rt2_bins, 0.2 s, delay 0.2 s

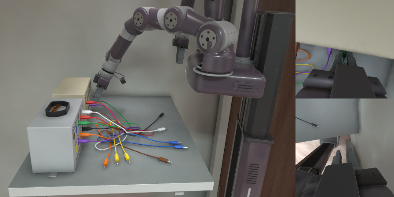R 198 -311 233, 4 2 -100, 29 -96 -1, 25. L 575 -75 68, 38 10 -92, 27 -96 0, 20. Base. Camera 131 1083 524, 15 -93 -34, -98 -17 4

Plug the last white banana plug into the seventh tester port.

0 128 128 128 128 128 128 188 110 131 144 126 138 120 201 128 128 128
